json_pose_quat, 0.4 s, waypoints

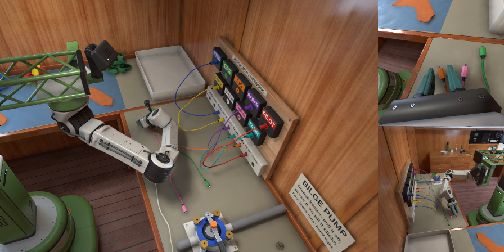R 616 210 838, -30 68 -67, 92 40 0, 33. Base. Camera 453 -827 1865, 28 64 -71, 94 -34 5
{"arm": {"position": [0.616, 0.210, 0.838], "rotation": [0.341, -0.501, -0.765, -0.220], "gripper": 0.033}, "base": [0.000, 0.000, 0.000]}

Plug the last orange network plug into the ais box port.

{"arm": {"position": [0.617, 0.208, 0.818], "rotation": [0.336, -0.502, -0.765, -0.224]}}
